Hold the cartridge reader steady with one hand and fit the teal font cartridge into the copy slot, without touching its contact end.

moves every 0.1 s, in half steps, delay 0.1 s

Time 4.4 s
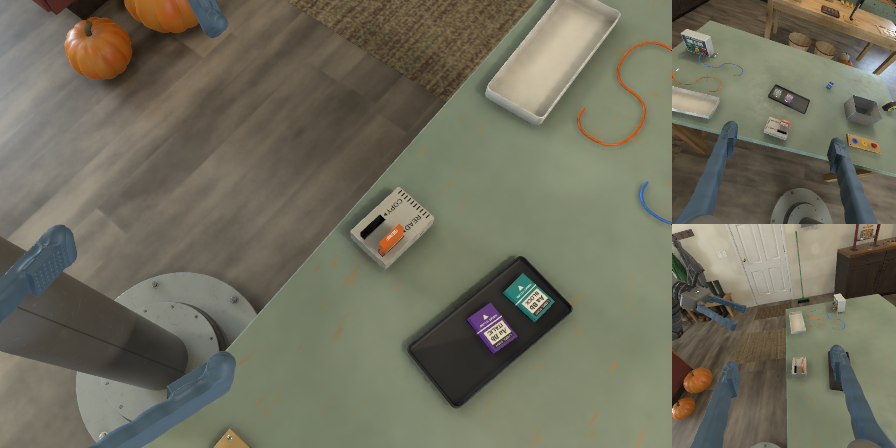C568 R465581276553542574580504441124e421623183 L478601359557564448440490421124e412616447

hold
R508510502502500504500 L512508492
R522524504506500508500 L530518478504502502500
R544544506510500516500 L554534458506502504500
R562562508516500524500 L576548442508504504500e580494464
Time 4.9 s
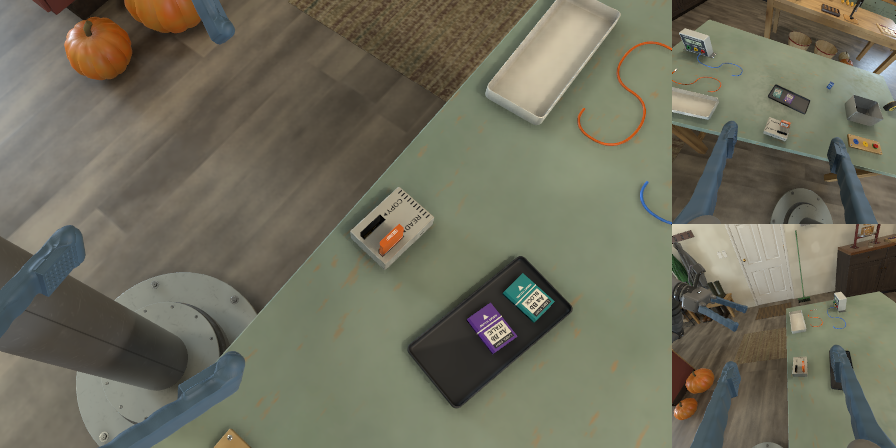C568 R467583276552542574580507441124e421624184 L481603357556565448439490421124e413616446

R576576510518500530500 L590558428510504506500e600512443
R584584512520500534460 L600564423512504506484
R586588514520502536460 L604566419512504506500
R586590514518502538460 L604568419512504504460
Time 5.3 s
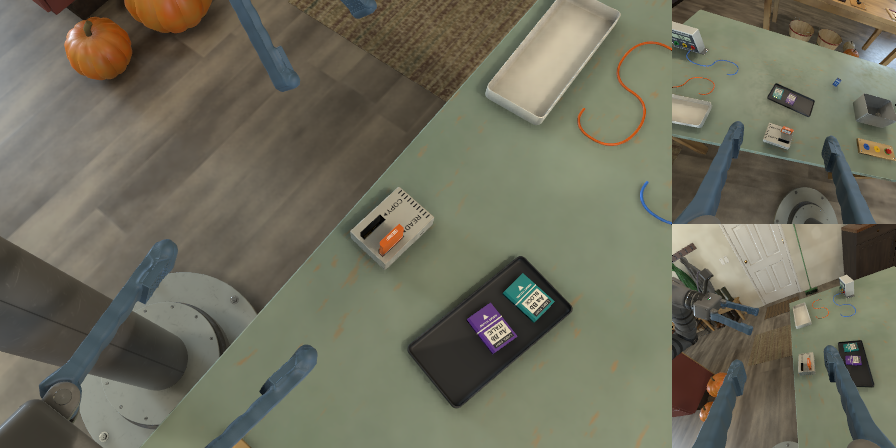C568 R479595278544543579578525443095e419633188 L495612346553570451438492422108e427616439

R586588514518502538460e506542548 L604568419512506506460
R584588516518502538460e512536550 L602570419512506506460
R574578514516502534477e514528546 L602570419512506506480
R562566514512502530500 L602572419512506506500
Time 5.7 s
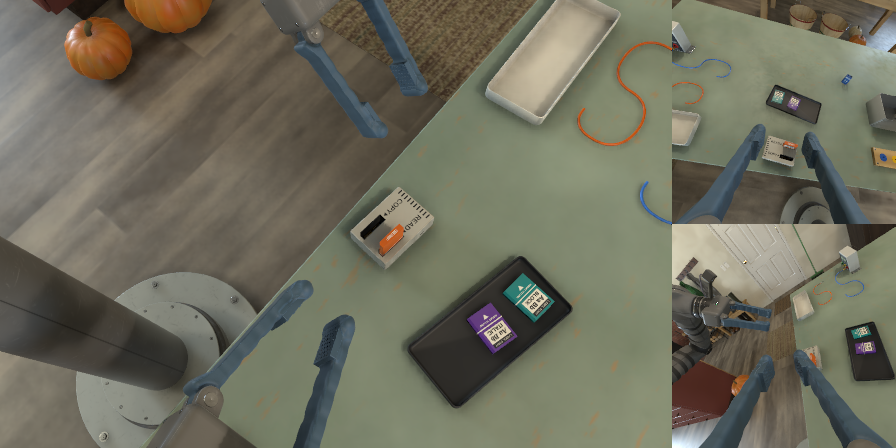C568 R493608280535543583570547446027e420640196 L511622334548575454436494424048e442618426

R542546510508502520500 L602574419514506506500
R524526504504502512500 L600576421514506506500e564494406
L598578423514506506500e561490404
L598580425514506506500e557486400
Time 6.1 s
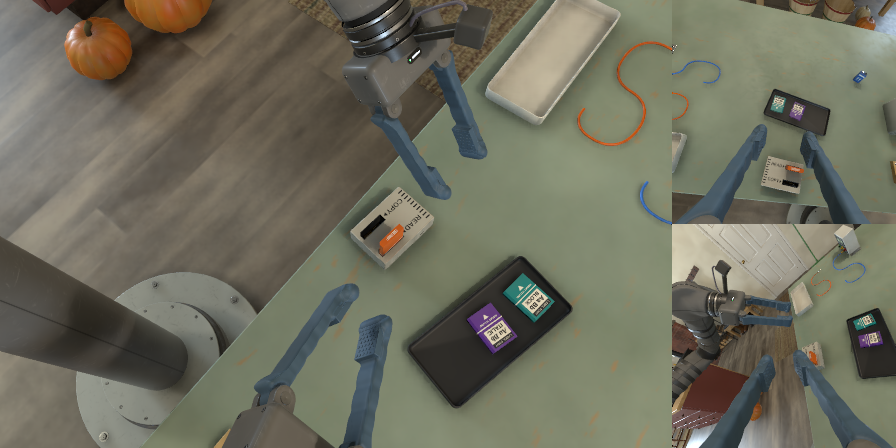C568 R499616282530543585564557449027e422643200 L528634321543580458433497426048e454619410

L596586425514506506500e555478398
L594590426514506508500
L588594430514508508500
L582600434516508510500
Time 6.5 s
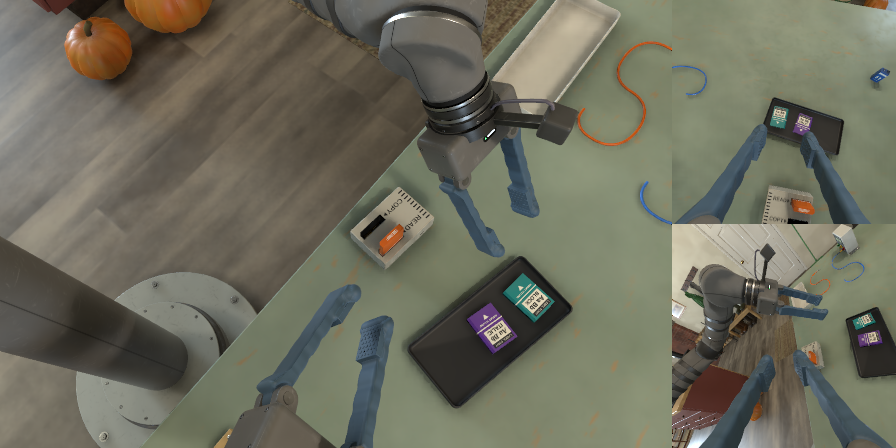C568 R499616282531543585564557448027e422643200 L543648309537585463431499428048e463616394

L570602442516508510500
L558602452516508510500
L542592464514508508500
L528576476512506506500
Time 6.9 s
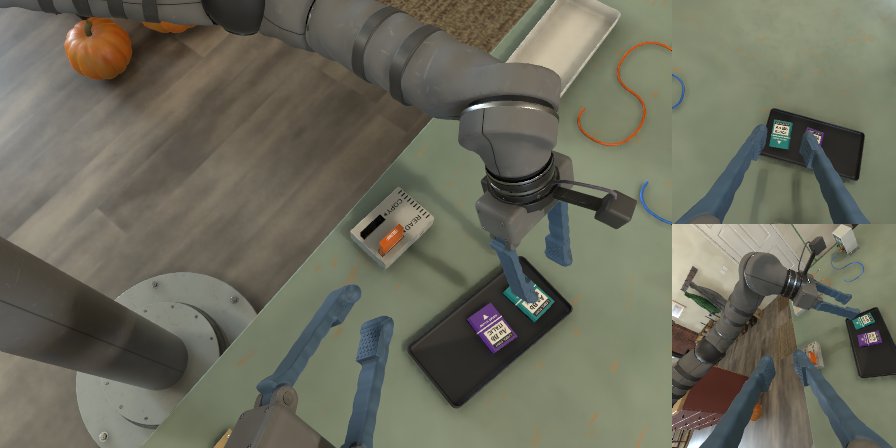C568 R499616282531543585564557448027e422643200 L554663301530590469427501432048e468613374

L514554486
L506530492
hold
hold
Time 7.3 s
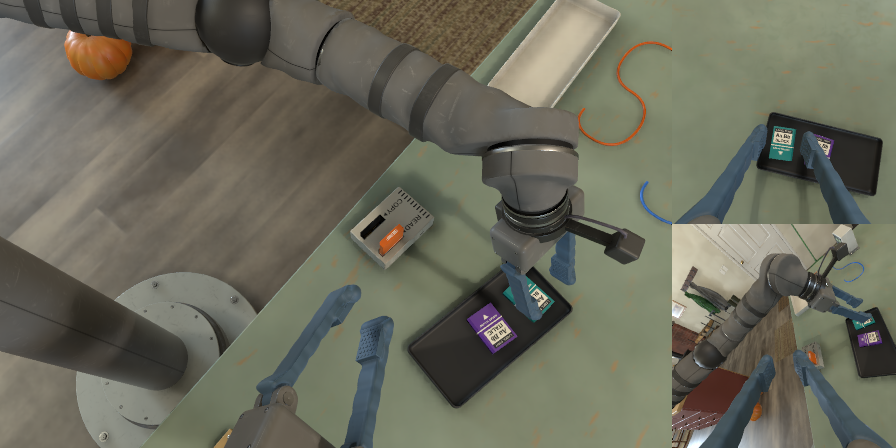C568 R499616282531543585564557448027e422643200 L557672298527592472426502433048e469612362

hold
hold
L500510496
L502520494500500500496
L502532492
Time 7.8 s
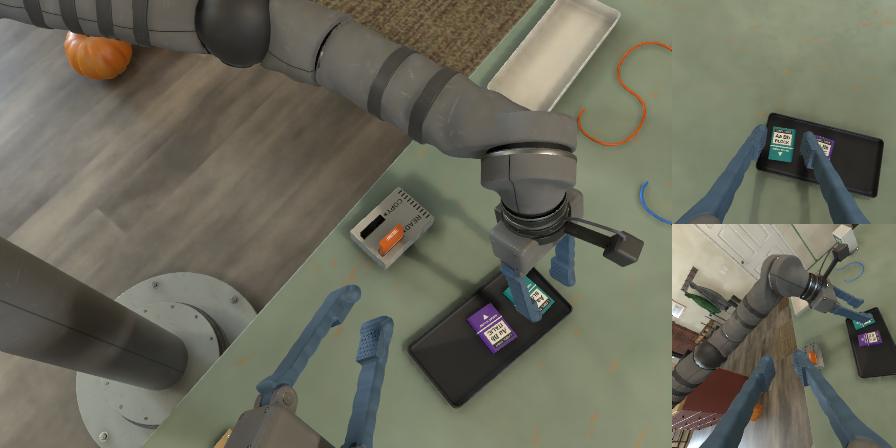C568 R499616282531543585564557448027e422643200 L557672298528592472426502433048e469613362

L502538492
L500538494
L500534494
L500526496
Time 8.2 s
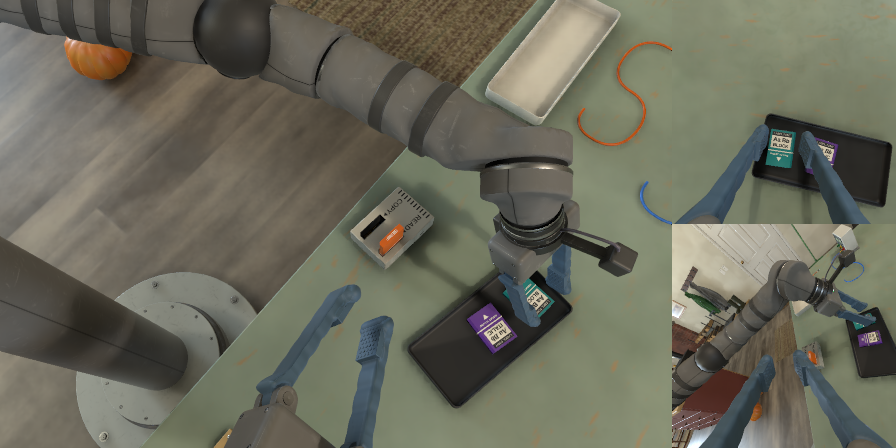C568 R499616282531543585564557448027e422643200 L557677297528592472425502433044e468614359

L500518498
L498512498
L496508498500502500500
L494506496500504500500
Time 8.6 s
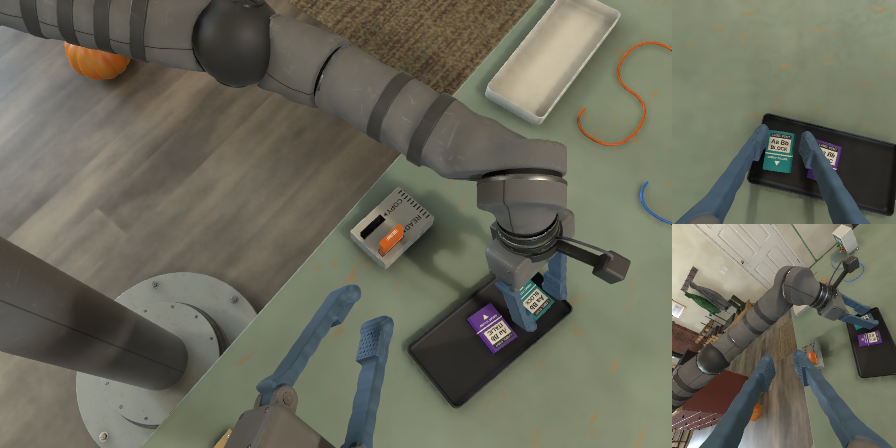C568 R499616282531543585564557448027e422643200 L557681296528592472426502433044e467616357

L494504498500506500500
L496506498
L498508498500504500500
L498510500
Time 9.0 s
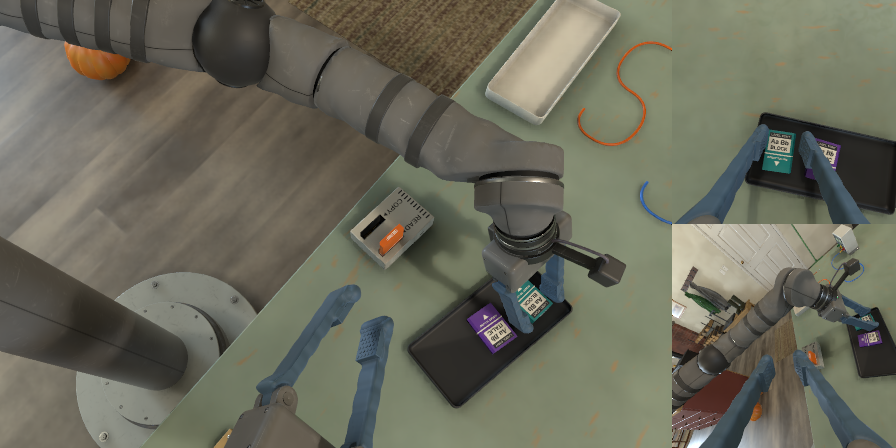C568 R499616282531543585564557448027e422643200 L556682296527592472424502435044e467616358

L500510500
hold
L500504500
hold
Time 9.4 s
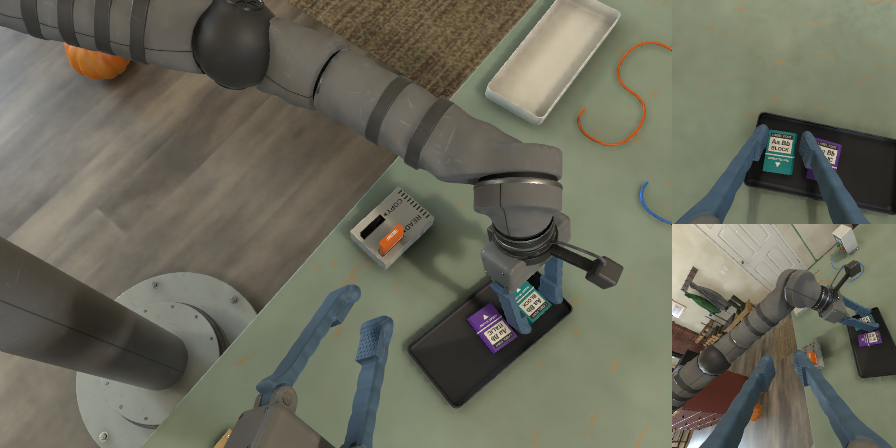C568 R499616282531543585564557448027e422643200 L556683296527592471423502436044e467617357

L500504500500500500488
hold
hold
hold
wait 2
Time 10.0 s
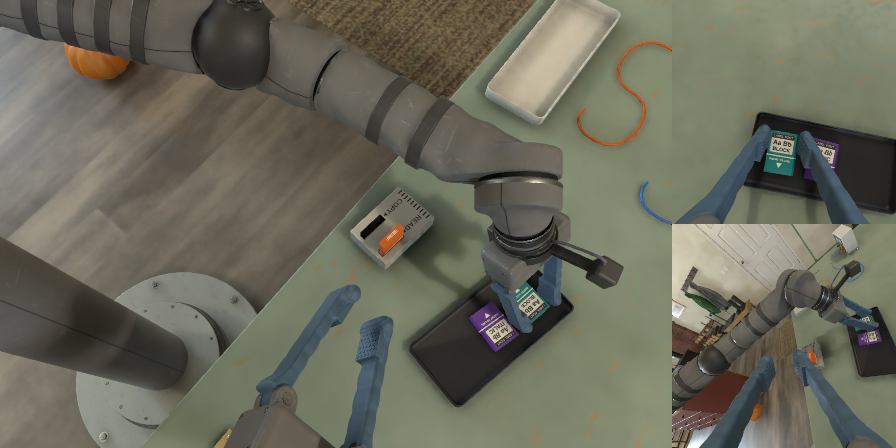C568 R499616282531543585564557448027e422643200 L556683296526592471423502436038e467617357

hold
L500502500500500500493
L500502500500500500504
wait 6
R514514504502500508500 L500488502
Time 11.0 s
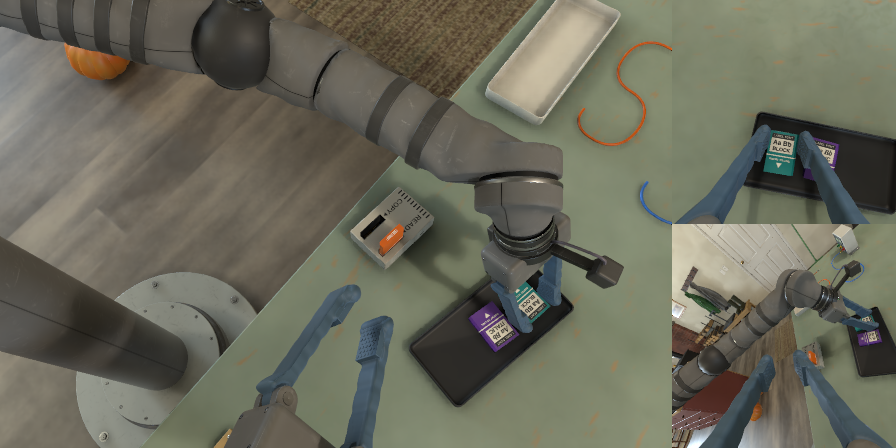C568 R499616282531543585564557448027e422643200 L556683296526592471423502436038e467617357

R530532510506500516500 L498470502500504500500
R550552516510500528500 L492442504496510498500
R562566522512500536500 L484424506492518498500
R568574526512500542500 L474414508486528498500e504494572
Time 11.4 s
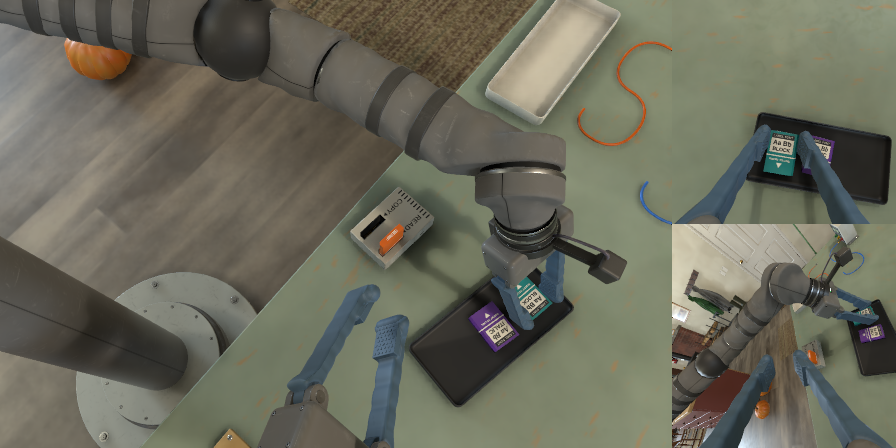C568 R504621283526543587558565450027e423643203 L555678296526592470422502438038e467616359

R566576528512502544500 L466412512482536496500e498500580
R562574530512502546500 L456418516478540496500
R556570534510502546500 L446426522478542494500
R550566538508502548500 L436436526476542492500
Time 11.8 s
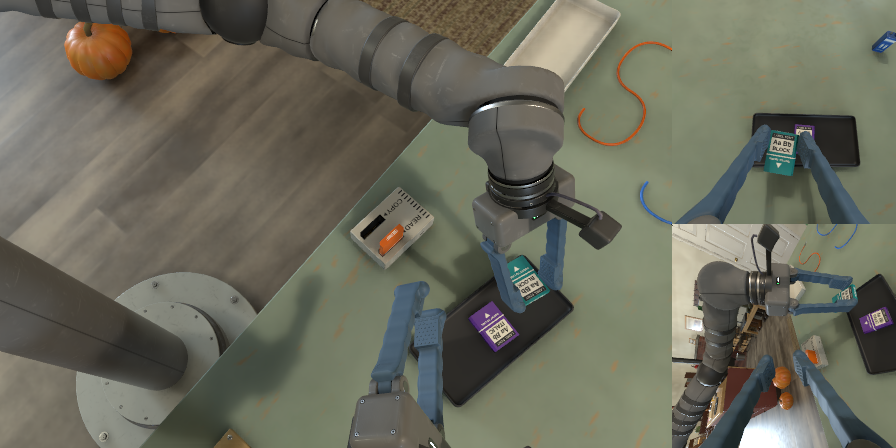C568 R515633288516542590540580456027e430641210 L550664298522588457412499453038e468615372

R542560540506500548500 L430446528476542492500
R534552544506500546500 L424452532476542490500
R526546546504500542500 L418460534476540490500
R518538544502502534500 L416464534474538488500
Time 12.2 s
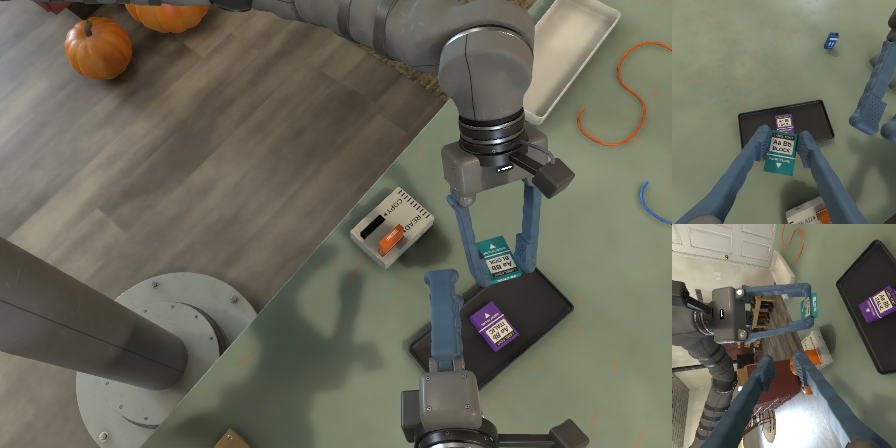C568 R521642294504540592518590460027e438636219 L539656302515580443403500474038e464618387

R512528538502502524500 L418470534476536488500
R506518526500502514500 L430476528478530490500
L444482522482524492500
R502504506 L464488514
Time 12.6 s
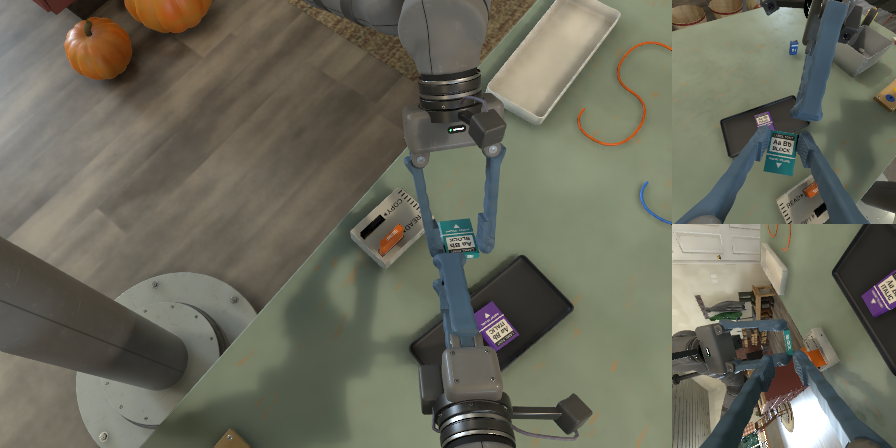C568 R523647300500539592505592461027e442633226 L527651307509572431400505492038e457623401

L482494508494508498500
hold
L498500502500502500500
hold
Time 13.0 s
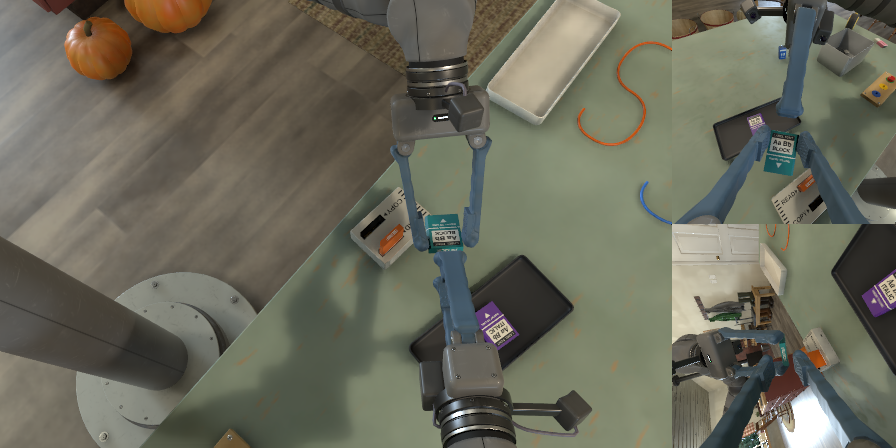C568 R523647300500540592505592460027e442632226 L523650309507569428400506497038e454625405

L500500500
hold
R500502504e500504510
R500504508498500502500
R500508516
R500510522
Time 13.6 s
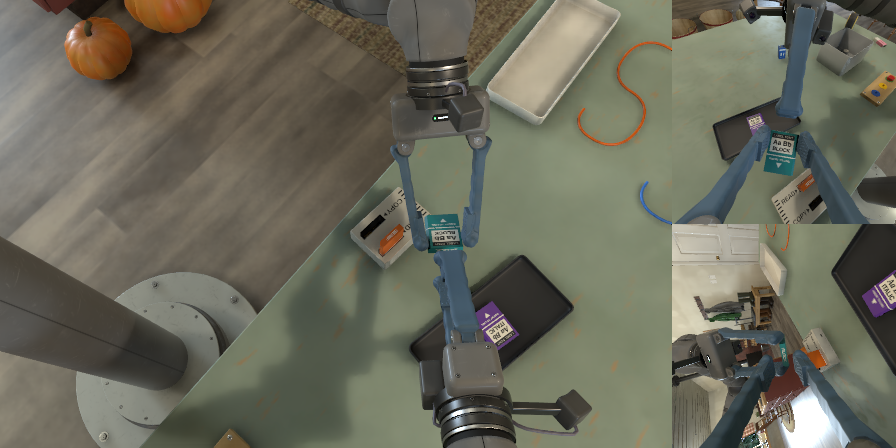C568 R523647301500540592504592460027e442633227 L523650309506569428400506497038e455625405

R500512528498500502500
R498514534
R500516536
R500516534
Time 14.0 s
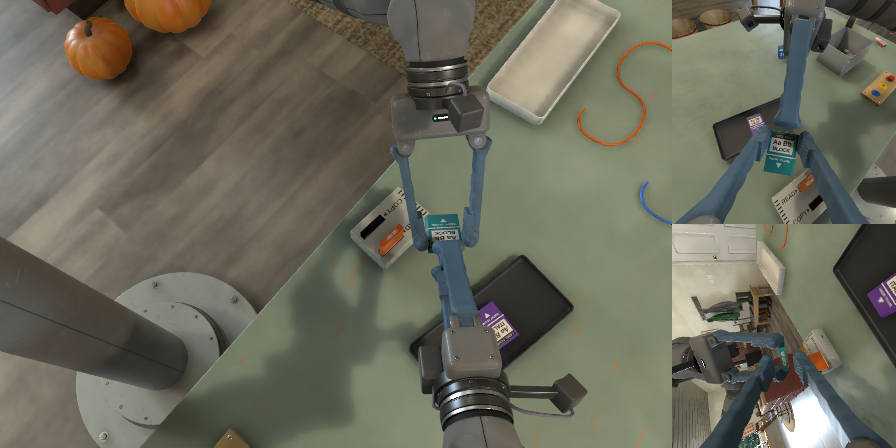C568 R523649305499541591504591459027e443633230 L523650309506569428400506497038e455625405

R500514530
R500510526
R500506516
hold
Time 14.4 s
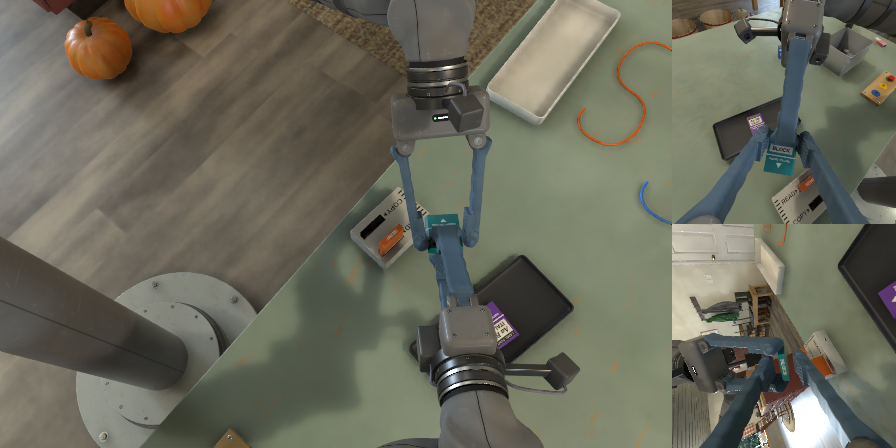C568 R523651310499541591503591459027e443634233 L523650309506569428400506497038e455625405

hold
R500500502500500500473
hold
hold
R500500500
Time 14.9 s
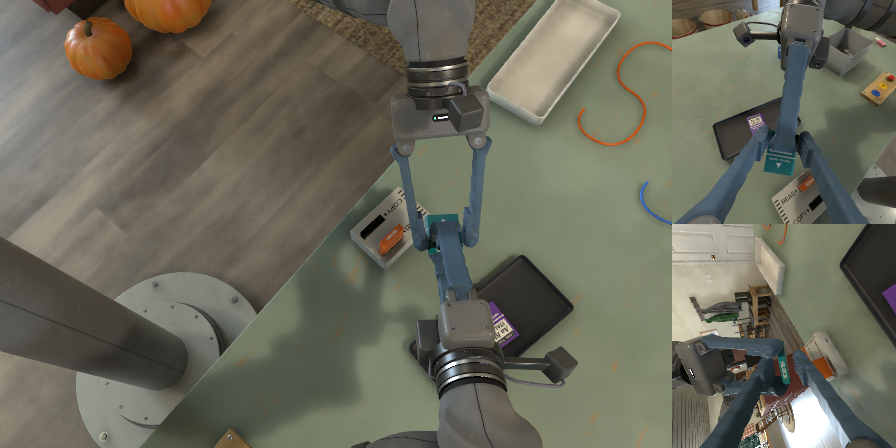C568 R523652311499541591503591459027e443634234 L523650309506569428400506497038e455625405

hold
hold
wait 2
L500500500500500498519
hold
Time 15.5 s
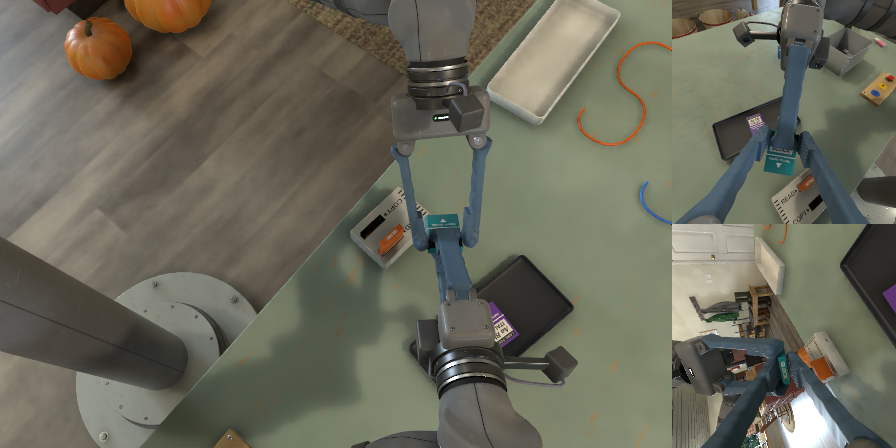C568 R523652311499541591503591459007e443634234 L523650309506569428400506497038e455625405

hold
hold
hold
hold
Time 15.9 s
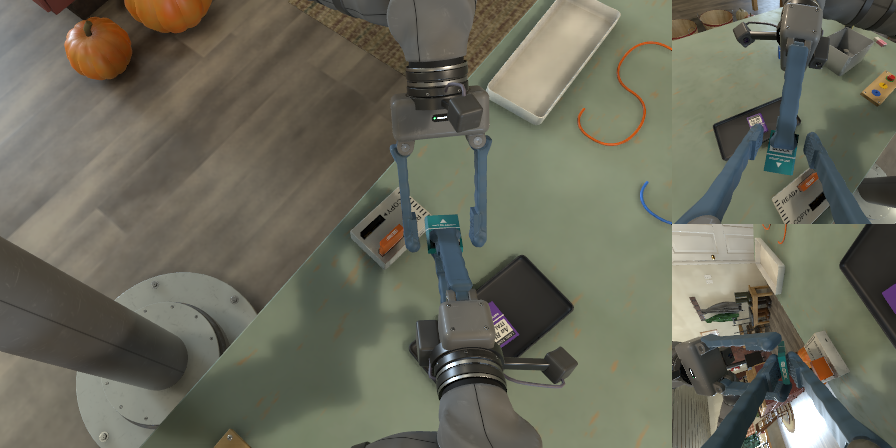C568 R523652311499541591503591459007e443634234 L523650309507569428400506497058e454625405

L500494506
L498484516e496498508
L498472530500498504500
L496462540500494508500
L496460544502490516500
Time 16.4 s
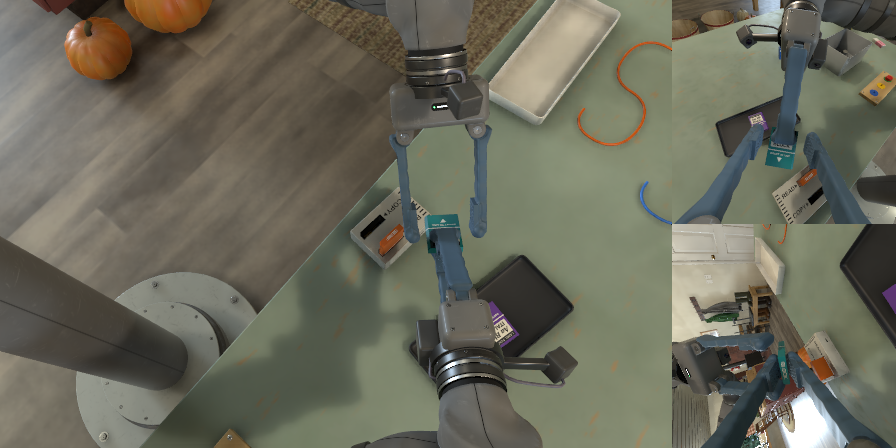C568 R523652311499541591503591459007e443634234 L523647312507569428400506496058e454624406

L496460544502484526500
L496466540504478534500
L496472538504474540500
L496478534506474540500
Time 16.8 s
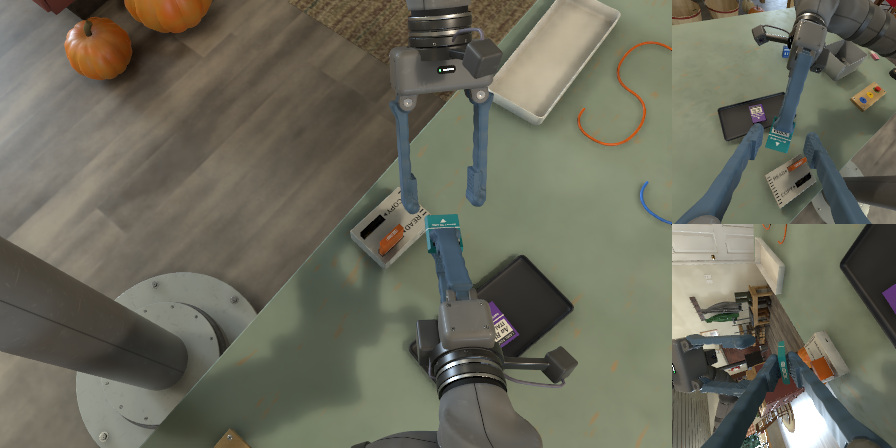C568 R523652311499541591503591459007e443634234 L522641318503571429401492487058e454620409

L496484534506472540500
L496486530506472540500
L496490528508472540500
L498494526508472540523
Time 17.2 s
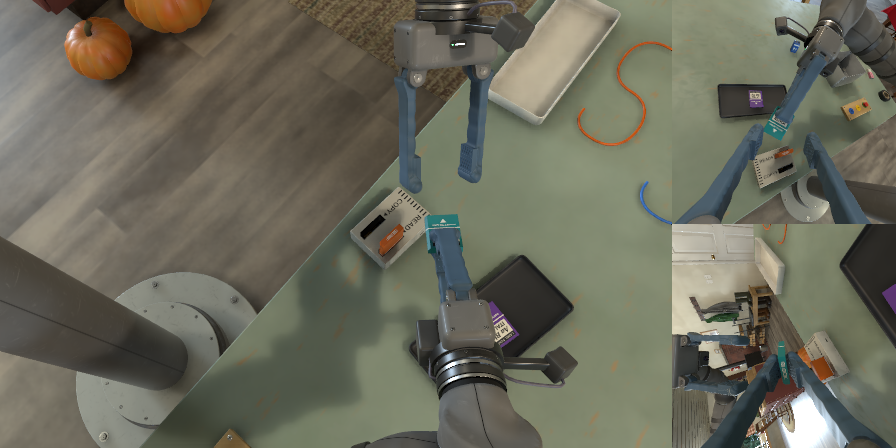C568 R523652311499541591503591459007e443634234 L522638324498573432408471472058e455616410

L500498524510472540500
L500500524510470540536
L500504524510470540500
R500500500498500498500 L498508522510470538500
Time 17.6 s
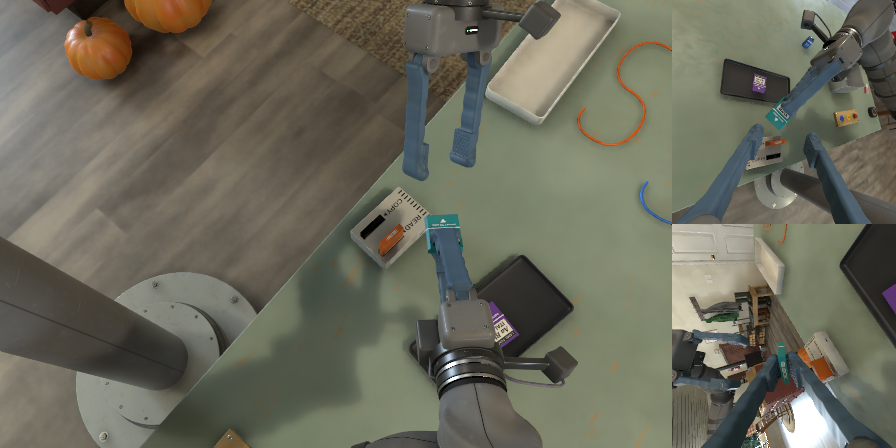C568 R523652311499541591503591459007e443634234 L522638328492575435423454456059e457613410

R498500498496500498500 L500510520512470538500
R496498498488498494500 L498512518512470538500
R492498498480494488500 L498516518514470538500
R488496502470490484500 L498516516514470538500
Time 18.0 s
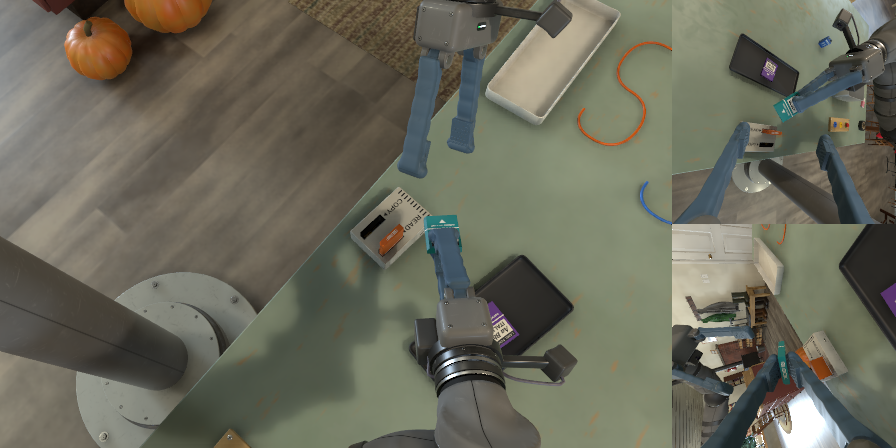C568 R523652311499544590505590456007e443634233 L521640331487577437442443442094e458611409

R482498506462486482500 L500518516514470536500e510498484
R478498512458484480500 L500522512516468536500
R474498516456482480500 L500526512516468536500
R470498520456482480500 L498528510516468534500
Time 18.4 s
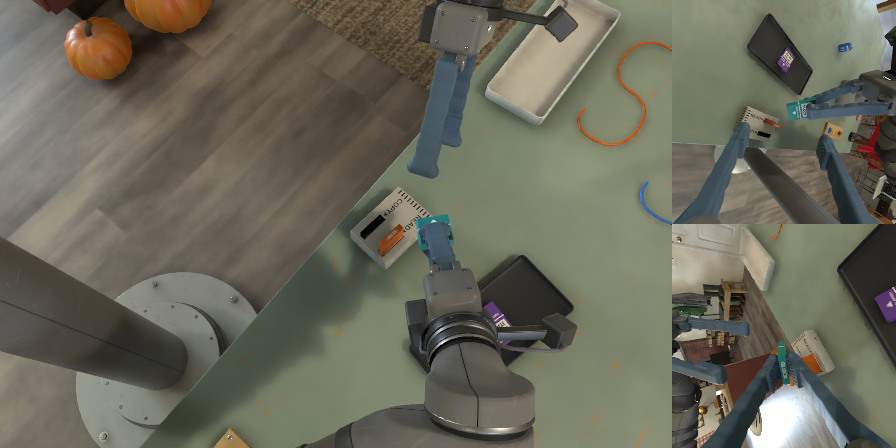C568 R520651312499561579518578440007e445630231 L521643333481578441466438429094e459610406

R468498522456480482500 L498528510516468534500
R464500526456478482500e522456518 L498528508518470534500
R464502528456478484500 L500530508518470534500
R462504530456476486500 L498532506520470534500
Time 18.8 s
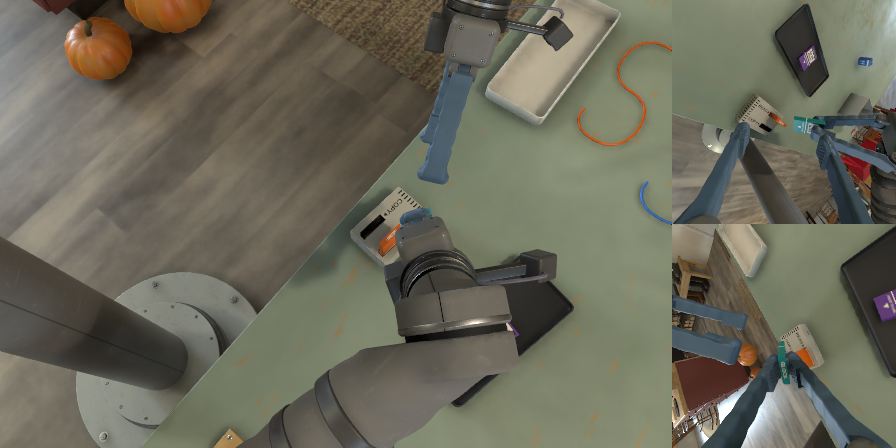C568 R515651316499578562532559426007e448624232 L521647335476579444490441420094e461610404

R462506532456476486500 L498532506520468532500
R464508530454476488500 L496534504520468532500
R466510528454474490500 L498536502520468532500
R468514526456474492500 L496536502522468532500
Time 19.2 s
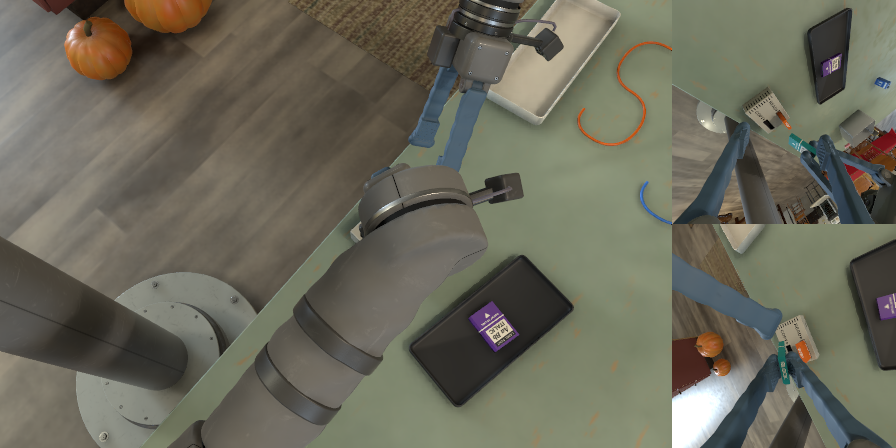C568 R509652321498591541546537419007e452616237 L521652335471580448515450415094e462610400

R470518524456474492500 L496538502522468530500
R474522520456474494500e514432568 L496536500524468530500
R478526516456472494500 L496538500524466530500
R484528510460476496500 L494538498524468530500
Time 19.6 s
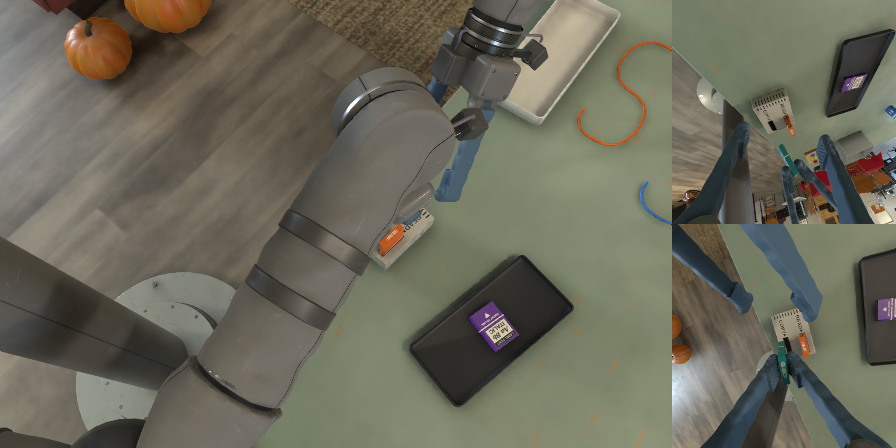C568 R504655324498598517559515421007e455606247 L520658336466581452538465414094e464610396

R488528506466480498500 L494538498524468528500
R492524502476486500500 L492538496524468528500
L492538494526468526500
R500506500494496500500 L492538494524472524500
